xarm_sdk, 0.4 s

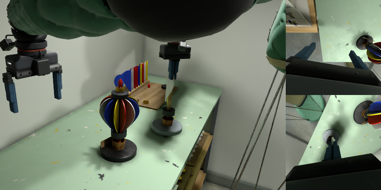R 480 113 274, 0 -1 -100, 52 85 0, 3. L 578 626 290, 0 0 -100, 0 -100 0, 110. Base. Camera 14 948 547, 55 -76 -35, -80 -60 6
right.set_servo_cartesian([480.4, 113.0, 274.0, -179.8, 0.4, 148.7])
right.set_gripper_position(23)
left.set_servo_cartesian([578.2, 625.8, 290.3, 179.7, 0.3, -0.2])
left.set_gripper_position(850)
base.move(0.0, 0.0, 0.0)

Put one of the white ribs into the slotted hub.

right.set_servo_cartesian([465.8, 103.2, 235.8, -180.0, -0.3, 132.0])
right.set_gripper_position(2)
left.set_servo_cartesian([578.6, 623.3, 291.5, 179.7, 0.2, -0.2])
